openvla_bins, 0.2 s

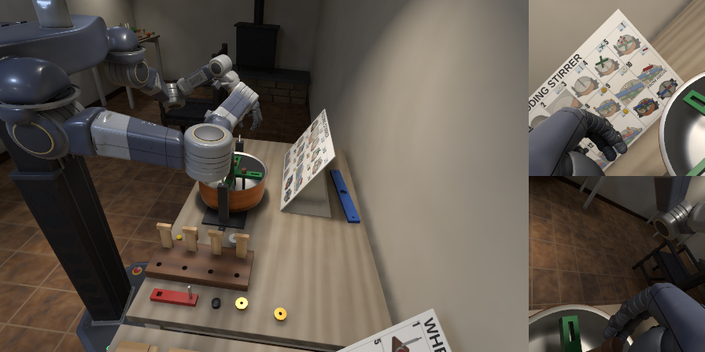R -158 -108 952, -5 79 61, -69 -47 55, 13, tips 15 31 124, 24 58 125, 7 59 126, -10 42 57, -22 41 52. L -67 -199 1064, -6 82 57, -96 -21 19, 32, tips 15 -23 124, 24 -70 126, 6 -70 125, -10 -40 66, -21 -39 59. Base. Camera 696, 7 -82 -57

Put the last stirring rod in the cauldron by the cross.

128 129 128 128 128 128 0 128 128 128 128 128 128 128 128 128 128 128 128 128 128 128 128 128 128 128 128 128 86 128 128 128 128 128 128 128 128 128 128 128 128 128 128 128 128 128 128
